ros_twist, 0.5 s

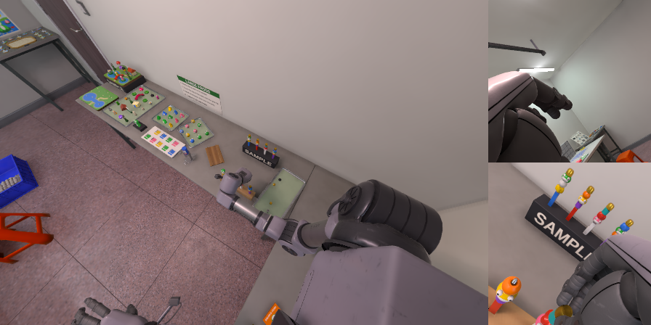R 411 -345 162, 1 1 -100, 5 -100 -1, 8, tips 14 34 124, 21 57 125, 5 57 125, -12 42 56, -28 40 51. L 443 258 384, 75 26 -61, -59 -17 -79, 96, tips 15 12 123, 26 -105 124, 5 -106 125, -16 -106 122, -40 -102 103. Base. Camera 197 -55 983, 28 -42 -87, -83 -55 0

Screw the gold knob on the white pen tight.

right_twist: {linear: {x: 0.000, y: -0.001, z: 0.000}, angular: {x: -0.02, y: 0.00, z: -0.85}}
right_gripper: {position: 0.008}
right_thumb: {thumb_x: -0.005, thumb_y: -0.028, thumb_z: 0.008}
right_index: {index_x: 0.002, index_y: 0.017, index_z: 0.005}
right_middle: {middle_x: 0.000, middle_y: 0.014, middle_z: 0.006}
right_ring: {ring_x: -0.001, ring_y: 0.001, ring_z: -0.001}
right_little: {little_x: -0.001, little_y: 0.000, little_z: -0.001}
left_twist: {linear: {x: 0.000, y: 0.000, z: 0.000}, angular: {x: 0.00, y: 0.00, z: 0.00}}
left_gripper: {position: 0.096}
left_thumb: {thumb_x: 0.000, thumb_y: 0.000, thumb_z: 0.000}
left_index: {index_x: 0.000, index_y: 0.000, index_z: 0.000}
left_middle: {middle_x: 0.000, middle_y: 0.000, middle_z: 0.000}
left_ring: {ring_x: 0.000, ring_y: 0.000, ring_z: 0.000}
left_little: {little_x: 0.000, little_y: 0.000, little_z: 0.000}
cmd_vel: {linear: {x: 0.000, y: 0.000}, angular: {z: 0.000}}
